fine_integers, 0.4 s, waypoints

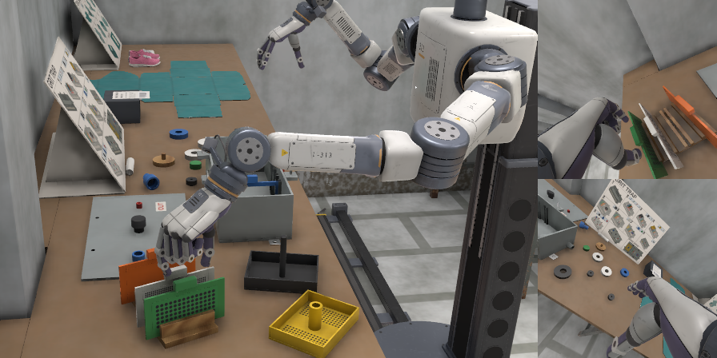R 380 -481 217, 0 0 -100, 100 0 0, 96, tips 15 -12 123, 21 106 124, 4 106 125, -13 107 122, -28 104 102. L 729 482 136, 0 -1 -100, -94 -34 0, 34, tips 15 -13 124, 15 -81 125, 6 -43 74, -10 -40 66, -21 -39 60. Base. Camera 792 1525 752, -17 -90 -40, -98 18 3
37993,-48143,21722,-22211,-22215,6,9600,1497,-1208,12305,2109,10568,12423,397,10634,12532,-1252,10671,12162,-2810,10438,10221,72882,48186,13647,25659,-18026,119,3433,1472,-1274,12431,1522,-8084,12512,624,-4330,7436,-991,-3992,6637,-2117,-3877,5975,0,0,0

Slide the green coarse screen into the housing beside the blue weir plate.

37979,-48143,21739,-22210,-22215,0,9600,1492,-1200,12307,2112,10562,12425,393,10631,12533,-1256,10666,12164,-2812,10435,10223,72953,48579,13047,25749,-18018,88,3419,1482,-1247,12431,1442,-8058,12510,626,-4355,7348,-997,-3997,6634,-2090,-3870,5981,7,-48,-1
